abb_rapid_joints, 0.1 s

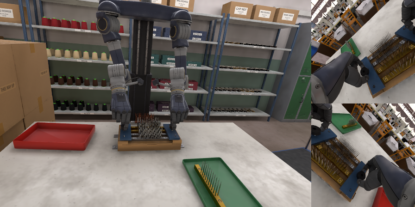R joints -57 20 58 92 -7 -66 -17, 514 -104 79, 0 0 -100, 98 22 0, 15, tips 15 25 124, 15 65 125, 7 45 63, -10 43 56, -22 41 51. L joints 20 14 -41 93 -2 -68 18, 510 108 80, 0 0 -100, -100 8 0, 14, tips 15 -27 124, 15 -67 125, 7 -45 63, -10 -43 56, -22 -42 51. Torso joints 711. Base. Camera 1179 -99 417, -93 17 -33, 15 99 8
T_ROB_R: MoveAbsJ [-57.3,20.1,58.4,91.7,-7.0,-66.4,-17.1], vmax, fine, tool0;
T_ROB_R: g_MoveTo 14.5;
T_ROB_R: Set_thumb [15.4,25.5,124.3];
T_ROB_R: Set_index [15.1,65.0,125.1];
T_ROB_R: Set_middle [6.7,45.0,63.0];
T_ROB_R: Set_ring [-10.1,43.1,55.7];
T_ROB_R: Set_little [-21.6,41.5,51.4];
T_ROB_L: MoveAbsJ [20.0,14.2,-40.6,93.2,-1.5,-68.3,18.2], vmax, fine, tool0;
T_ROB_L: g_MoveTo 14.1;
T_ROB_L: Set_thumb [15.1,-26.9,123.8];
T_ROB_L: Set_index [15.0,-67.3,124.7];
T_ROB_L: Set_middle [6.7,-44.7,62.7];
T_ROB_L: Set_ring [-10.0,-43.2,55.7];
T_ROB_L: Set_little [-22.0,-42.0,50.6];
Set_torso [710.5];
Set_base [0.0,0.0,0.0];

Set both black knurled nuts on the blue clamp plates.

T_ROB_R: MoveAbsJ [-57.3,20.1,58.4,91.6,-7.0,-66.1,-17.1], vmax, fine, tool0;
T_ROB_R: g_MoveTo 0.6;
T_ROB_R: Set_thumb [15.4,26.4,123.8];
T_ROB_R: Set_index [15.1,64.0,124.6];
T_ROB_R: Set_ring [-10.2,43.4,55.4];
T_ROB_R: Set_little [-21.2,41.4,51.4];
T_ROB_L: MoveAbsJ [19.9,14.3,-40.6,92.8,-1.5,-68.0,18.3], vmax, fine, tool0;
T_ROB_L: g_MoveTo 0.5;
T_ROB_L: Set_thumb [15.1,-27.9,123.8];
T_ROB_L: Set_index [15.0,-66.3,124.7];
T_ROB_L: Set_middle [6.7,-44.8,62.6];
T_ROB_L: Set_ring [-10.2,-43.4,55.6];
T_ROB_L: Set_little [-21.6,-42.1,50.5];
Set_base [-0.2,0.1,0.0];
